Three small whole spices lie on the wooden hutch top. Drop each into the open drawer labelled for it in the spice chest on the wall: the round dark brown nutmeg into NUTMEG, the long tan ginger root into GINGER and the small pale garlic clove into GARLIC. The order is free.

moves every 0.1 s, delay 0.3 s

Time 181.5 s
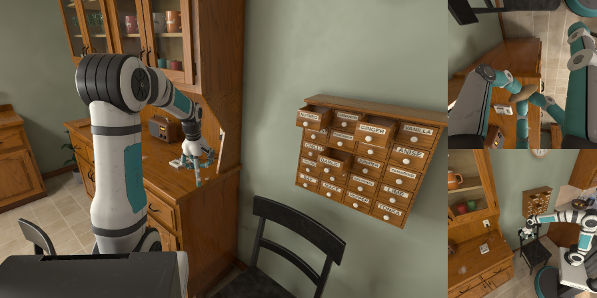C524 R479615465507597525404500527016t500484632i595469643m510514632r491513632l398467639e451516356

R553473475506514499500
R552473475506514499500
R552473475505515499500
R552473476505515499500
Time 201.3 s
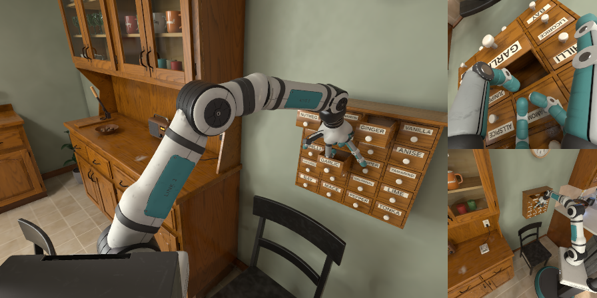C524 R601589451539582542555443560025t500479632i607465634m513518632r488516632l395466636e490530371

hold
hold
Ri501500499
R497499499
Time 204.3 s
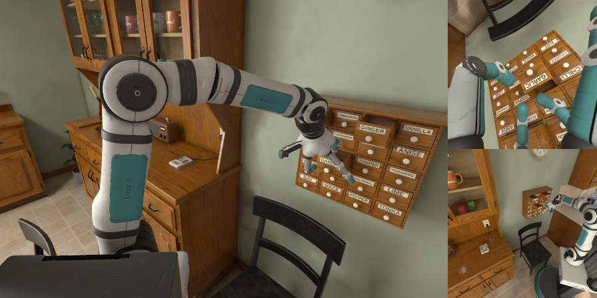C524 R575587423539582542556443560044t500470632i613464629m518524632r482524632l388463629e461517352

hold
hold
hold
hold
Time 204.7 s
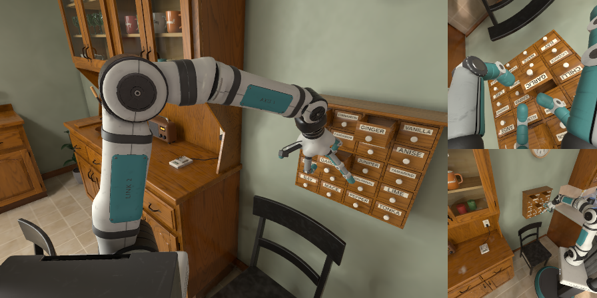C524 R575587423539582542556443560044t500470632i613464629m518524632r482524632l388463629e461517352

done
